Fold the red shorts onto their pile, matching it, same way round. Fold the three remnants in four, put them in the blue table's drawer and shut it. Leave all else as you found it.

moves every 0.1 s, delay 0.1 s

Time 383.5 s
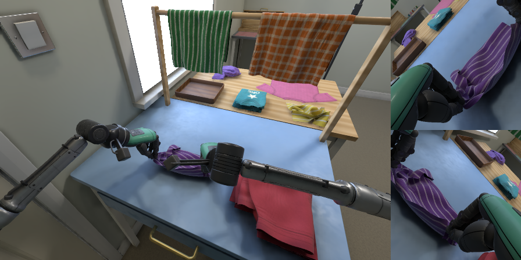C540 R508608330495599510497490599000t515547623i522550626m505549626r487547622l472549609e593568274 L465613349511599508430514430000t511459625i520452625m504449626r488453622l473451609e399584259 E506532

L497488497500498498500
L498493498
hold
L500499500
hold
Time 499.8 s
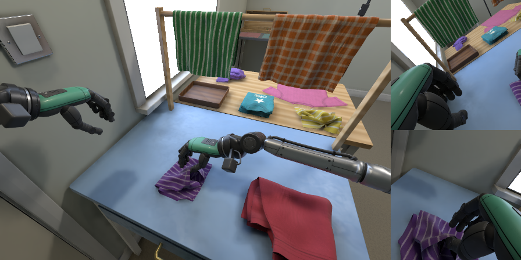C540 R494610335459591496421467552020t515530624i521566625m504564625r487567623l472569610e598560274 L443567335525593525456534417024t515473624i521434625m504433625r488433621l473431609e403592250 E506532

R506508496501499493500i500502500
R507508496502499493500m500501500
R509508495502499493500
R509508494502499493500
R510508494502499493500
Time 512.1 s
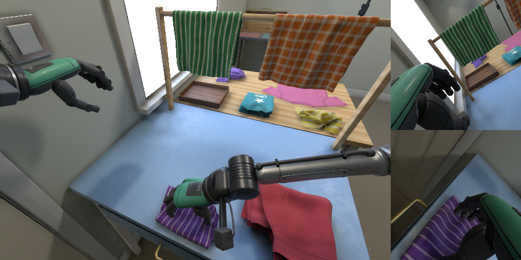C540 R496616300499600501403499526076t515501625i521591625m504592625r487594622l472596607e597538280 L445551341531585543466552422048t515484624i521421625m504422625r488422621l472418610e406592256 E506532

R502482508502505503500i500495500m500495500r500489500l500490502 L501498502501500499500
R502480514504510506500i500496500m500495500r500496500 L502497504503499498500
R503479517504512507500t500499500i500499500m501500500r500496500l500495500 L503496505504499498500
R504478518505513507500t500506500i500495500m500498500 L503496506504499499500
R504479518505513507500t500501500i500499500 L502496506503499499500
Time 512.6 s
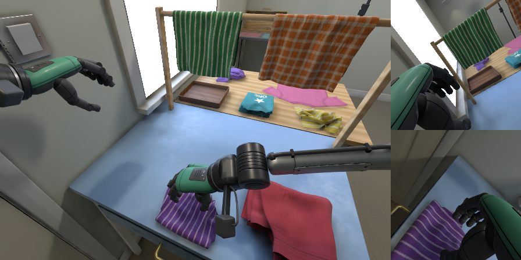C540 R496606306492600506408491537056t515511625i521581625m504582625r487583622l472584609e602536277 L446550343533582546467556424052t515487624i521420625m504420625r488420621l472418610e408592256 E506532

R503479517505513507500t500504500i500498500m500498500 L502496505503499498500
R503479517505513507500t500499500i500501500m500499500 L502496505503499498500
R503479517505512507500e506503494 L502496505504499498500
R503479518505512507500 L503495505504499498500
R503479518505513507500 L503496505503499499500
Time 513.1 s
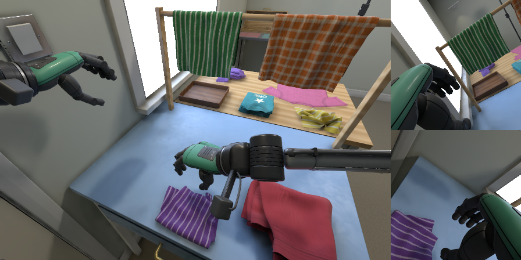C540 R498595316482597518421475557052t515513625i521580625m504580625r487581622l472583609e607539272 L447548346534578552471561427052t515487624i521420625m504420625r488420621l472418610e410593257 E506532

R503480517505513507500 L502496506503499499500
R503479517505513507500 L502496505504499498500
R502479517505513507500 L502496505504499498500
R502478517506512507500 L503496506504499498500
R501476517509510506500 L504493509505499498500
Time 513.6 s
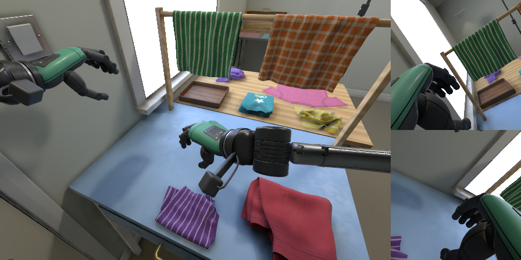C540 R499583327476592531442460571052t515513625i521580625m504580625r487581622l472583609e608543271 L448546349535574557474567430052t515487624i521420625m504420625r488420621l472418610e412594258 E506532

R501473518511509504500e496501504 L505491512507499498500
R500472519512509504500e493500506 L505490514509499498500
R499472519513509504500e492502507 L505489514509500497500
R499473518513509504500e491504508 L505489513509499497500
R500472519513509504500e490504508 L505490513509499498500
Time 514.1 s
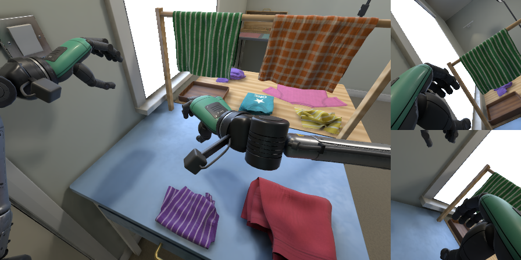C540 R500568338475581553459442570052t515513625i521580625m504580625r487581622l472583609e605545274 L451541356538564567478577440052t515487624i521420625m504420625r488420621l472418610e416595261 E506532

R500472519513509504500e488502509 L506490514509499498500
R499472519514509504500 L506489514509499497500
R499472519514509503500 L506490514508499497500
R499472519513509503500 L505489514508499498500
R499473519513509504500 L505489514509500498500
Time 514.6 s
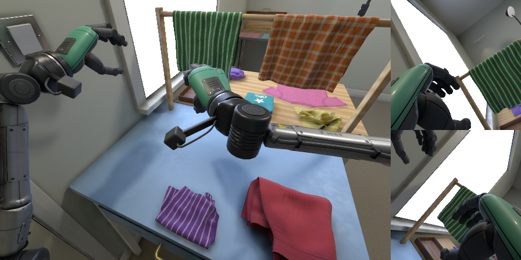C540 R500552349481563575475423559052t515513625i521580625m504580625r487581622l472583609e598546278 L454534364539551577482586452052t515487624i521420625m504420625r488420621l472418610e421596264 E506532

R499473519513508504500e484500510 L506490514509500497500
R499473520513508504500e483498510 L505490514509499497500
R500472520513509504500e482498510 L505489514509499498500
R499472519513509504500e480499510 L505489514509499498500
R499473519513509504500e479498510 L505490514509499497500
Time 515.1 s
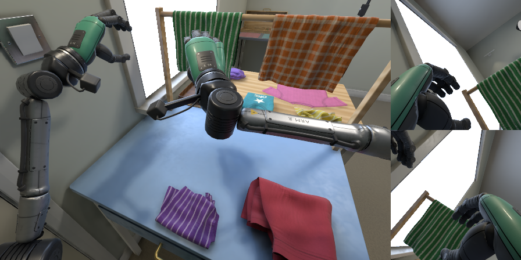C540 R500537361491543590489410542052t515513625i521580625m504580625r487581622l472583609e589546284 L457528373540536584487593467052t515487624i521420625m504420625r488420621l472418610e425595268 E506532

R499473520513509504500e478497510 L506490514508499497500
R499474519513508504500e478497509 L505490513508499498500
R499484511508505502500 L503494508
L501497502502500499500
R500499499
